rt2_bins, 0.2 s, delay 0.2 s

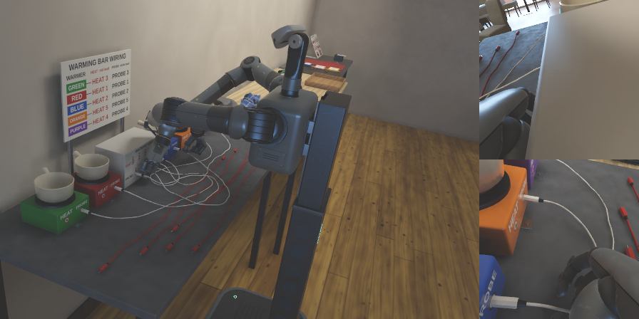R 510 -233 31, 42 20 -89, -33 -87 -35, 9, tips 17 28 107, 26 64 109, 6 44 75, -13 40 66. L 576 43 33, 34 -1 -94, 31 -94 12, 0, tips 11 -39 105, 25 -56 109, 6 -45 63, -14 -43 56. Base. Camera -207 1378 827, 25 -88 -41, -93 -33 13

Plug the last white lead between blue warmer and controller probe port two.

0 128 128 128 128 128 128 231 128 128 128 128 128 128 128 128 128 128 128 128 125 130 127 128 128 128 255 128 128 128 128 128 128 128 128 128 128 128 128 128 128 128
